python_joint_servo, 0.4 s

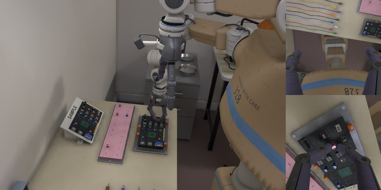R joints 80 68 -111 113 -62 -16 -5, 273 -410 48, 0 0 -100, -74 67 0, 5, tips 0 -10 146, 0 12 146. L joints 158 -16 -133 74 -32 77 -73, 347 8 470, 0 0 -100, 0 -100 0, 126, tips 0 75 146, 0 -74 147. Torso joints 571. Base. Camera 493 626 848, -12 -83 -54, -99 11 6
right.servo_j([1.388, 1.182, -1.937, 1.980, -1.089, -0.277, -0.092])
right.gripper.move(0.005)
right.move_thumb(0.000, -0.010, 0.146)
right.move_index(0.000, 0.012, 0.146)
left.servo_j([2.754, -0.271, -2.322, 1.295, -0.553, 1.352, -1.266])
left.gripper.move(0.126)
left.move_thumb(0.000, 0.075, 0.146)
left.move_index(0.000, -0.074, 0.147)
torso.move(0.571)
base.move(0.000, 0.000, 0.000)

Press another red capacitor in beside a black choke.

right.servo_j([1.378, 1.177, -1.938, 1.965, -1.077, -0.278, -0.103])
right.gripper.move(0.000)
right.move_thumb(0.000, -0.002, 0.143)
right.move_index(0.000, -0.001, 0.141)
